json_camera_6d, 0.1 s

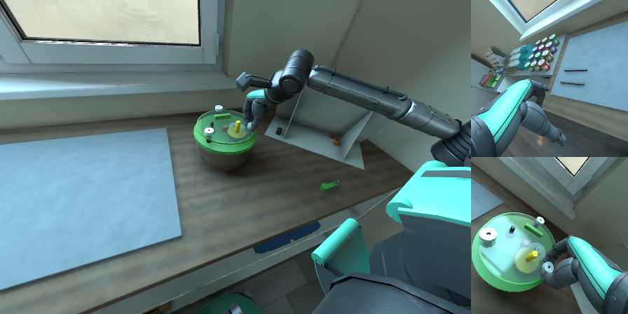R 48 -103 534, -13 69 71, -31 -71 63, 16, tips 16 29 124, 23 59 124, 7 62 125, -9 40 61, -21 40 55. L -548 180 67, -11 71 70, 90 38 -24, 96, tips 15 12 123, 21 -106 124, 4 -106 125, -13 -107 122, -28 -104 102. Base. Head -35 35. Camera 450, 11 -71 -70
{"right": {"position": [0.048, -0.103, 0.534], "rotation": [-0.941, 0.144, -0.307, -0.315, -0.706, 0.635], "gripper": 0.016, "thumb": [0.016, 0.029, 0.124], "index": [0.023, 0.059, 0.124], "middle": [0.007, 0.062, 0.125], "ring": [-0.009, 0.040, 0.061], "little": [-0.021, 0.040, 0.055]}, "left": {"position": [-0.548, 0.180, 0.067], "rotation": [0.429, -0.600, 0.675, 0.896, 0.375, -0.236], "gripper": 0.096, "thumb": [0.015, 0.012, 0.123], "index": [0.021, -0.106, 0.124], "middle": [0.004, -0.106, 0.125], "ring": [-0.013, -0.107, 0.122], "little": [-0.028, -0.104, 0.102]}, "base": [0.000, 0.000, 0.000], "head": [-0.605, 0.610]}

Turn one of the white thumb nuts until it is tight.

{"right": {"position": [0.047, -0.104, 0.536], "rotation": [-0.981, -0.191, 0.040, 0.165, -0.699, 0.696], "gripper": 0.002, "thumb": [0.016, 0.046, 0.119], "index": [0.023, 0.055, 0.123], "middle": [0.006, 0.050, 0.120], "ring": [-0.010, 0.040, 0.058], "little": [-0.021, 0.040, 0.053]}, "left": {"position": [-0.549, 0.180, 0.067], "rotation": [0.429, -0.600, 0.675, 0.896, 0.375, -0.236], "gripper": 0.096, "thumb": [0.015, 0.012, 0.123], "index": [0.021, -0.106, 0.124], "middle": [0.004, -0.106, 0.125], "ring": [-0.013, -0.107, 0.122], "little": [-0.028, -0.104, 0.102]}, "base": [0.000, 0.000, 0.000], "head": [-0.605, 0.609]}
